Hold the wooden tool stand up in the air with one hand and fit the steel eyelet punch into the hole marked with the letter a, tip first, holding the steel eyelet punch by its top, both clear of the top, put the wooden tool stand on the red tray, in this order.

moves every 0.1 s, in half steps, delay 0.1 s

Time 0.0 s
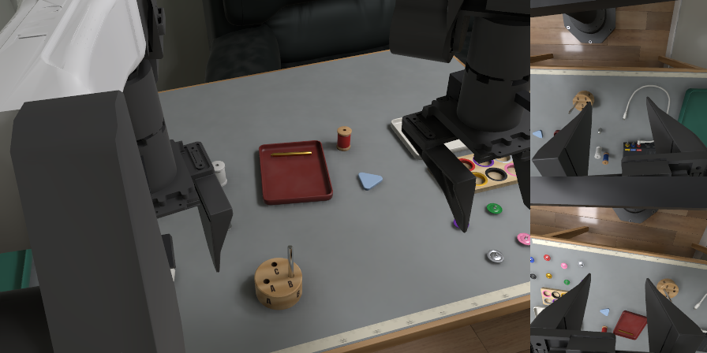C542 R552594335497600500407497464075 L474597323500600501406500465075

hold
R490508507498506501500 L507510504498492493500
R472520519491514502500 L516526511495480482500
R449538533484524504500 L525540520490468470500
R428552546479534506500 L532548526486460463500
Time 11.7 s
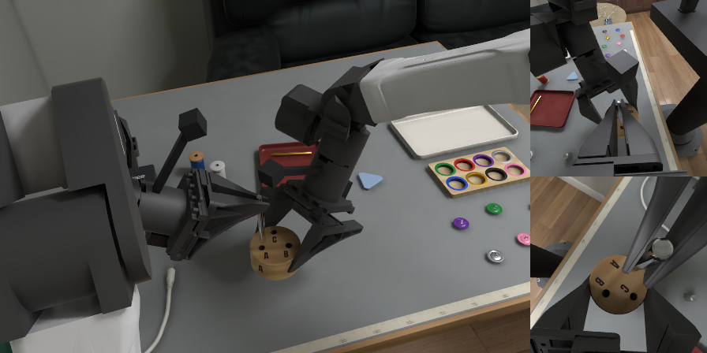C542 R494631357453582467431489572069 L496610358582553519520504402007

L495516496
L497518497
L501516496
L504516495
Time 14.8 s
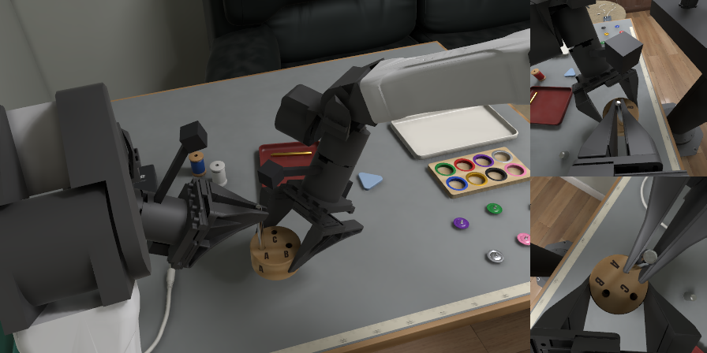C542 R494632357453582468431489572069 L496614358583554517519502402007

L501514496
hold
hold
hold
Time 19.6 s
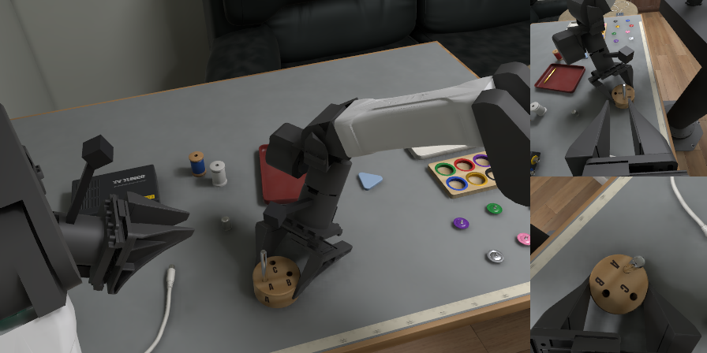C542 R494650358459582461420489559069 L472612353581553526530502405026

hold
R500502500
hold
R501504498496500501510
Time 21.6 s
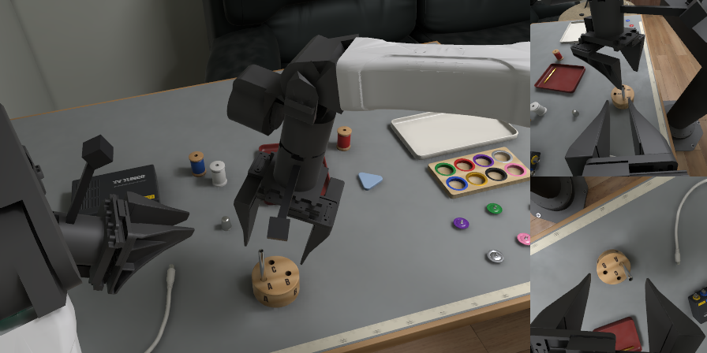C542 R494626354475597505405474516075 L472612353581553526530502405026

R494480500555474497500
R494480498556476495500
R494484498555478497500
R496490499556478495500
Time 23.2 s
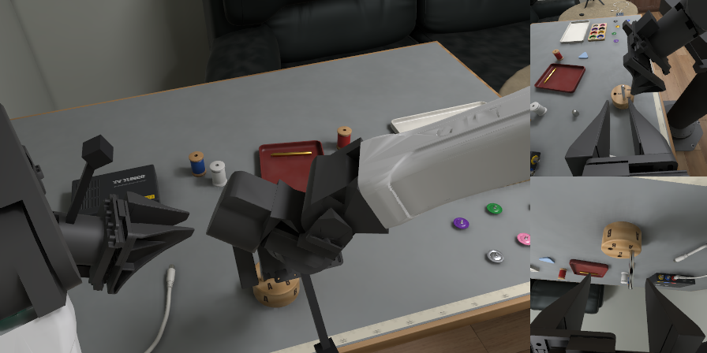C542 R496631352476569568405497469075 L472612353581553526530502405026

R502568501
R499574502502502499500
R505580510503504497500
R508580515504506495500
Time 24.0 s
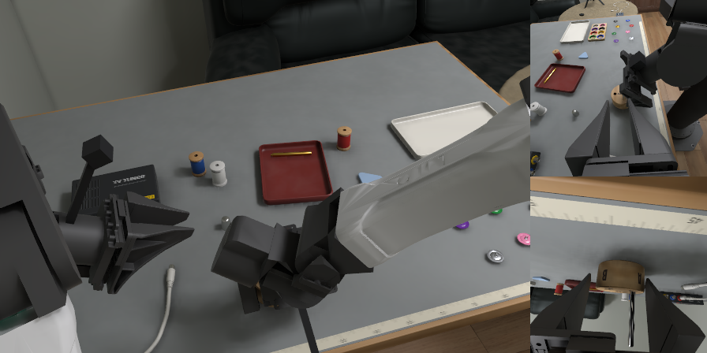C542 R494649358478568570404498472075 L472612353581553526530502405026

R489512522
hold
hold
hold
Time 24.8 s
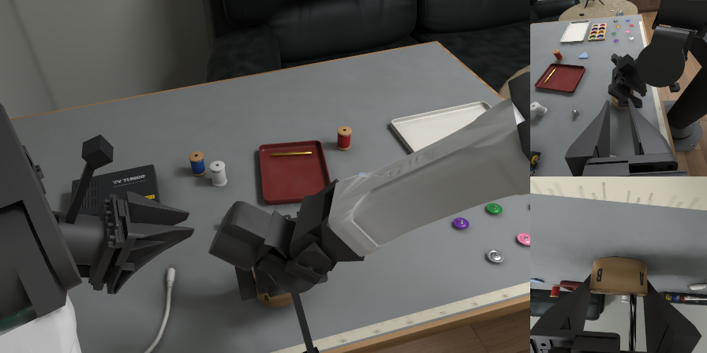C542 R493649361477568570404497472069 L472612353581553526530502405026

R497506503500500500500
R491470508501500504500
R487428517502500507500
R491408531504496507500
R492402548505492510500
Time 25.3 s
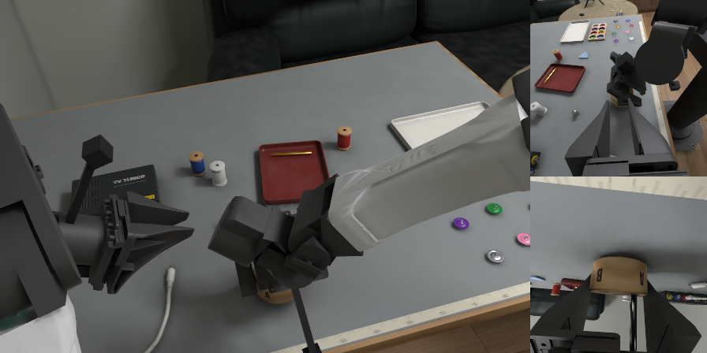C542 R494645363478568570404499471069 L472612353581553526530502405026

R496412572507486512500
R499432589509480513500
R504452599509476511500
R506466600508474507500
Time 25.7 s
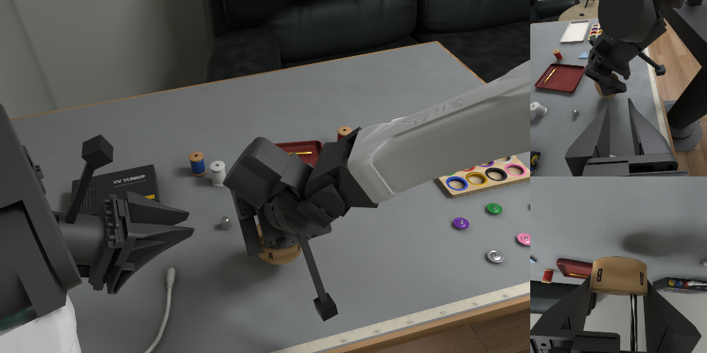C542 R496637378467565568409498459069 L472612353581553526530502405026

R504478599507474504500
R500486600507474504500
R496490605507476506500
R498490606508476507500
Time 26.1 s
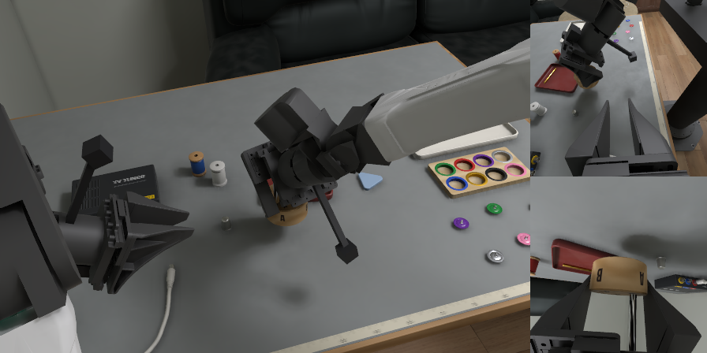C542 R498637396457564563418500443069 L472612353581553526530502405026

R507492604507474504500
R512494601506474502500
R511500599506478502500
R510504595506482502500
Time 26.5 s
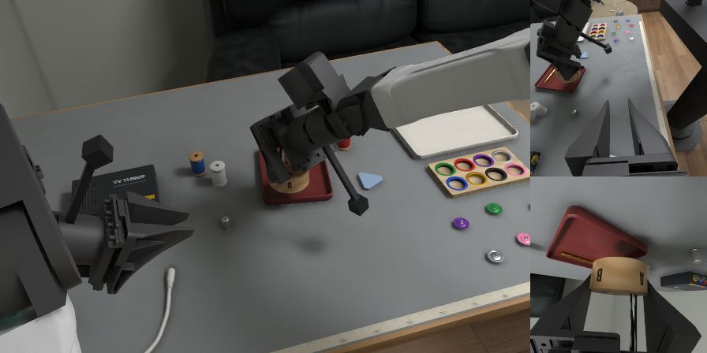C542 R501637415446562557428501431069 L472612353581553526530502405026

R508510579503488503500
R505514560501494502500
R505510539
R498502520
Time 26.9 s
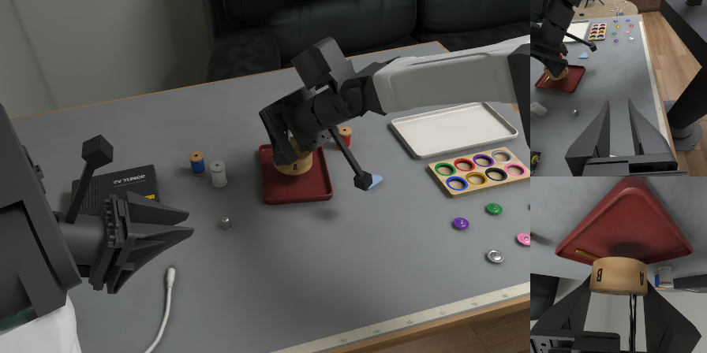C542 R503640426443562555432502427069 L472612353581553526530502405026

hold
hold
R492508500
R488520492501496502500
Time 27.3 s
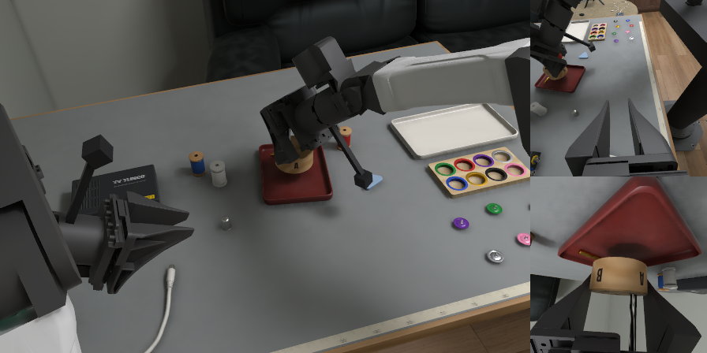C542 R503641426444562555431502427069 L472612353581553526530502405026

R490526493
R490528491
R490528491504496501500
R488528490
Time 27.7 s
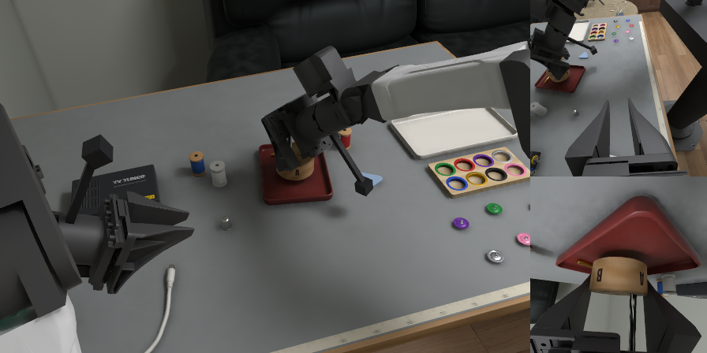C542 R503645425444562554432502427069 L472612353581553526530502405026

R490522493
R492516498501498502500
hold
hold
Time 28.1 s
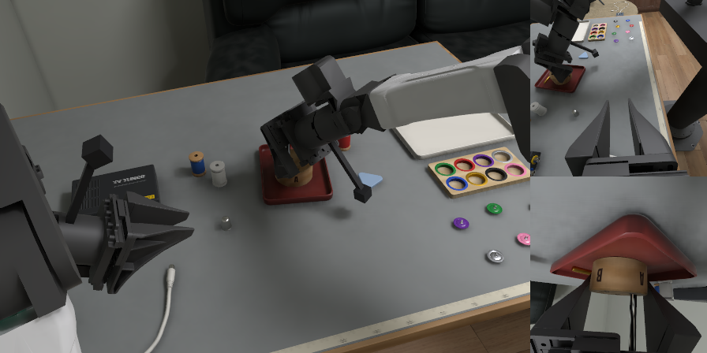C542 R503647425443562554432502426069 L472612353581553526530502405026

R495514496502498501510
hold
R499510496
R505488489
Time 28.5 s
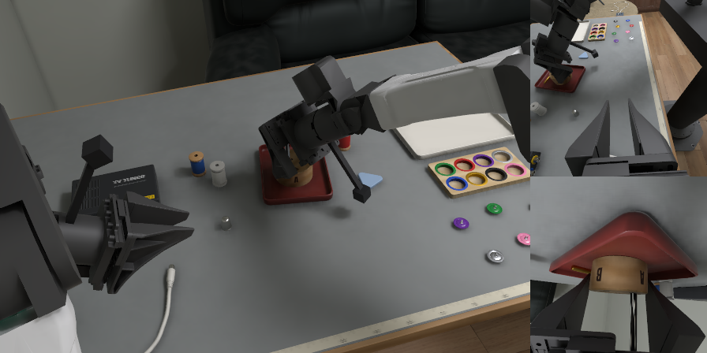C542 R502647425443561555432503426075 L472612353581553526530502405026

R509460482501500502500
R520432473
R526406468
R530390463505500506500
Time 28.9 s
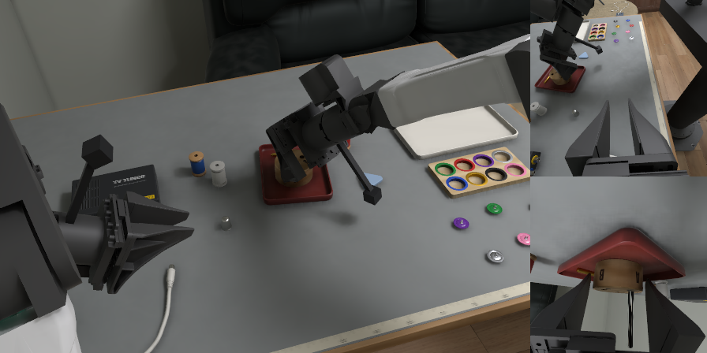C542 R507644420444564553432502427075 L472612353581553526530502405026

R533386458505500506500
R534400456
R533424460
R522458473
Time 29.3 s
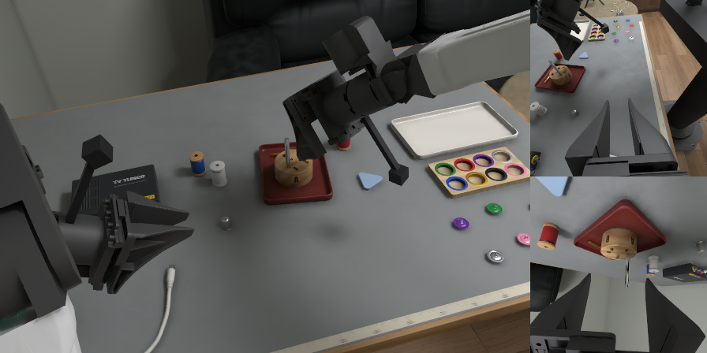C542 R514625413443561555432502426075 L472612353581553526530502405026

R511482482
hold
hold
hold
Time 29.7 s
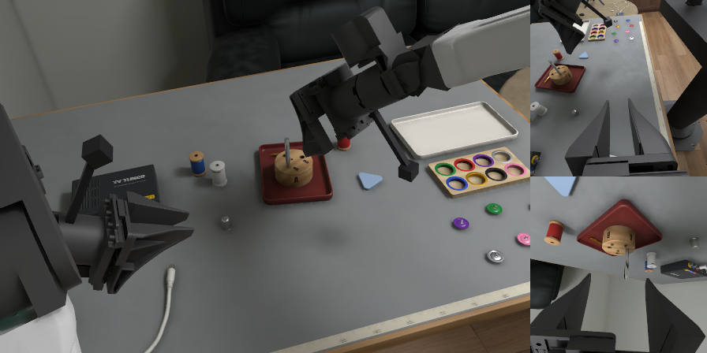C542 R515623411443561555432502426075 L472612353581553526530502405026

hold
hold
hold
hold
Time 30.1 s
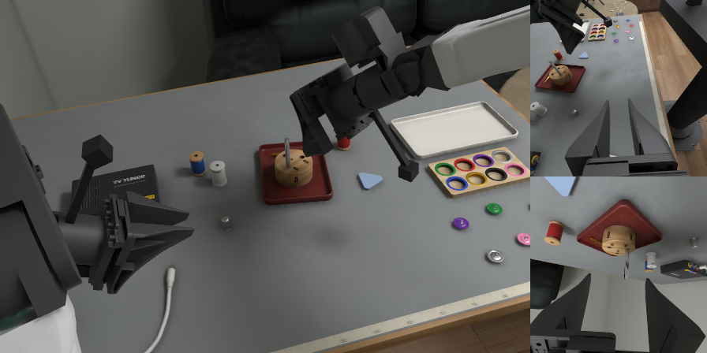C542 R515623411443561555432502426075 L472612353581553526530502405026

hold
hold
hold
hold
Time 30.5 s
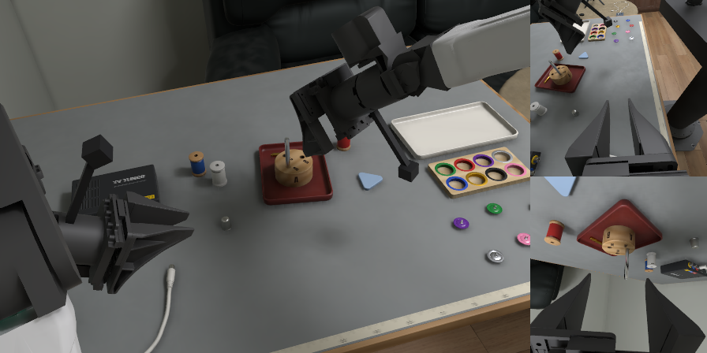C542 R515623411443561555432502426075 L472612353581553526530502405026

done
